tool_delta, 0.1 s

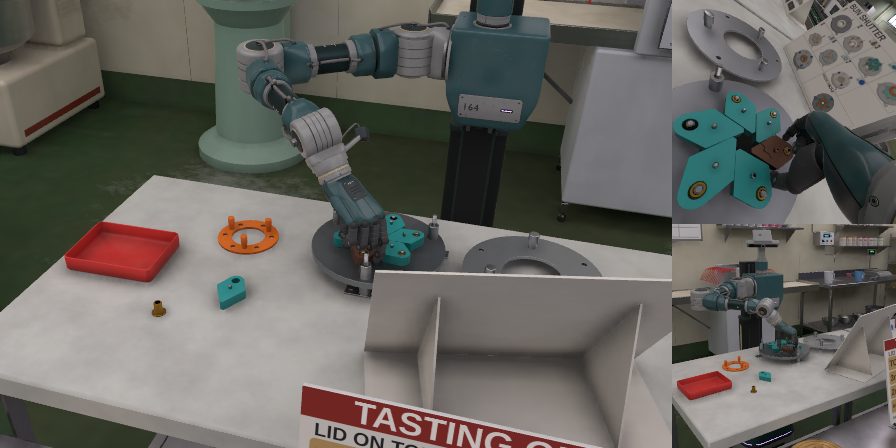R 60 659 988, 0 100 -1, 72 0 -69, 34, tips 13 14 124, 15 82 126, 6 43 74, -10 40 66, -22 39 60. Base. Camera 718, 1 52 85, 100 -2 0

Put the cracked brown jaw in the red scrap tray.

R501500500500500500493t503504500i500494500m500500500r500500499l500499500 B500500500
